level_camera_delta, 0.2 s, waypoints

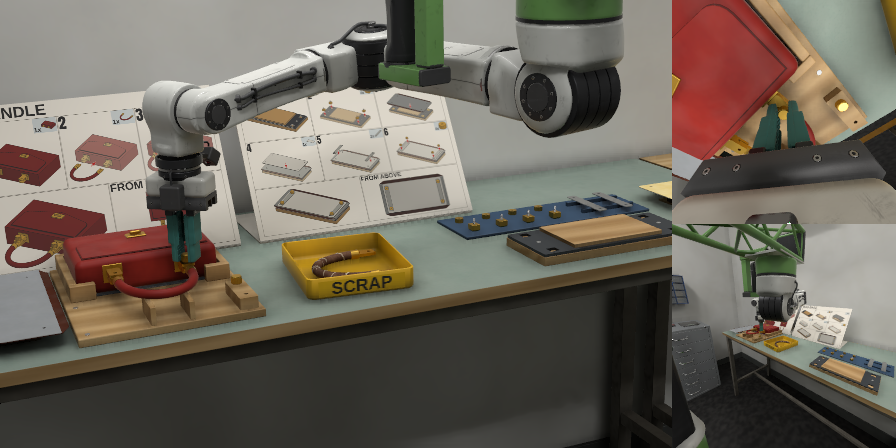R -249 505 1585, 0 100 0, 97 0 -24, 14. Base. Camera 563, -1 28 96, 100 4 0

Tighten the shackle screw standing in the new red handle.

R500500500500559500486 B500500500
